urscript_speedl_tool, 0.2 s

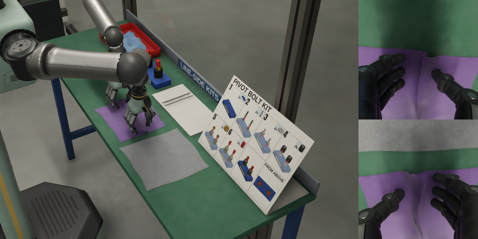R -152 1198 1398, -1 100 0, -87 -1 -49, 42, tips 0 -31 146, 23 31 147, 0 29 148, -23 27 147. L -246 1199 1557, -1 100 0, 86 1 51, 40, tips 0 30 146, 23 -28 147, 0 -28 147, -23 -28 147. Base. Camera 1224, 0 64 77, 100 0 0

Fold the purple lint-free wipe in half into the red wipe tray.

speedl(in_tool([-0.003, 0.008, -0.022, 0.00, 0.00, 0.00]), a=5) # right
rq_move(129) # right
set_thumb([0.000, 0.000, 0.000]) # right
set_index([0.000, 0.005, -0.001]) # right
set_middle([0.000, 0.019, -0.001]) # right
set_ring([0.000, 0.014, -0.002]) # right
speedl(in_tool([-0.001, -0.009, -0.024, 0.00, 0.00, 0.00]), a=5) # left
rq_move(129) # left
set_thumb([0.000, 0.000, 0.000]) # left
set_index([0.000, 0.000, 0.000]) # left
set_middle([0.000, -0.010, 0.001]) # left
set_ring([0.000, -0.006, 0.005]) # left
set_base([0.000, 0.000, 0.00])
